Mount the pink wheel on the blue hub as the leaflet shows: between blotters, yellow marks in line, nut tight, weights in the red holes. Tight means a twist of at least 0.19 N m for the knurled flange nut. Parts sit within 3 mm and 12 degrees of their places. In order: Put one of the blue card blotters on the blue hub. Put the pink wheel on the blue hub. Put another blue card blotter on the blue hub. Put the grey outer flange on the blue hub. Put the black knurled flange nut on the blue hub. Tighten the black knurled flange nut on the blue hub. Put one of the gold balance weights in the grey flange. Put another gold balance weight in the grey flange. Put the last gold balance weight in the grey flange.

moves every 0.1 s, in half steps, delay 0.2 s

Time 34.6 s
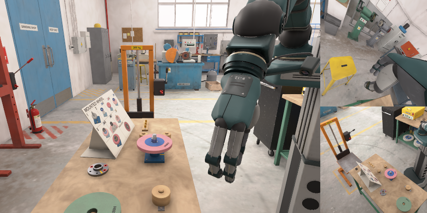C518 R527547317500600500440500420030t516524624i521569626m504570625e592466409

B516500467
R493500506 B522499455
B528499443
R498498504 B533498434
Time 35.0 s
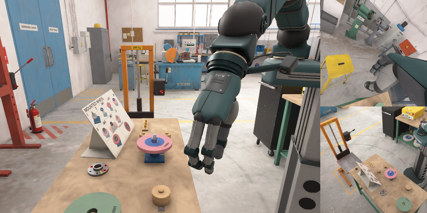C518 R518547324500600500436500423030t516524624i521569626m504570625e586466414

B536498427
B538497423
R499500502 B539497422
B539497422
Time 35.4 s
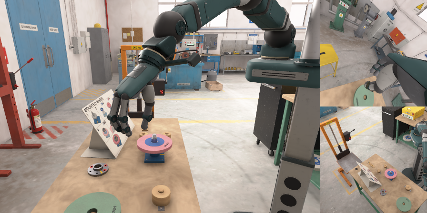C518 R481546358500600500423500436030t516524624i521569626m504570625e566466433

B537497425
B535498430
B531498438
B526498447
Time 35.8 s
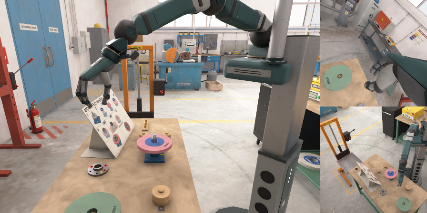C518 R444547414500600500410500457030t516524624i521569626m504570625e543466468

R503498499 B520499458
B515499473
R504498495 B508499486
R502500494
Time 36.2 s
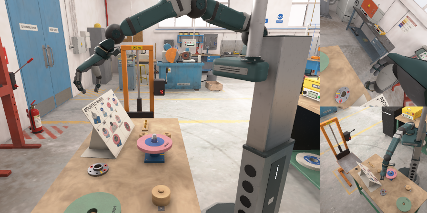C518 R430547447500600500405500470030t516524624i521569626m504570625e536466484

hold
hold
hold
B500500500
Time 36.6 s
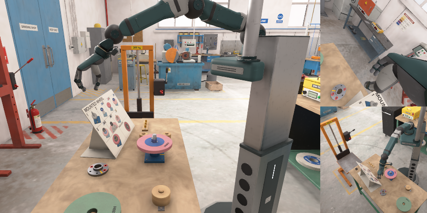C518 R428547452500600500404500472030t516524624i521569626m504570625e535466487

R500502500
R501508498e500508500
R501518498e500518500
R502526501e500528500
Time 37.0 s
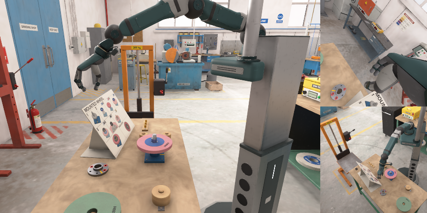C518 R428547452500600500404500472030t516524624i521569626m504570625e535466487

R500534500e502536501
R500542500e500542500
R500550500e498546499
R502550501e498546499
